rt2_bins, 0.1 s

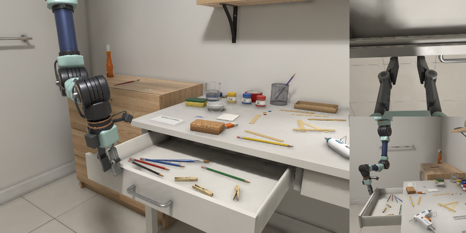R 335 -120 75, 0 17 -99, 100 0 0, 34. Base. Camera 909 -588 435, -57 77 -28, 81 59 -1

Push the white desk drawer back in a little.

0 128 128 141 129 128 126 164 128 128 128
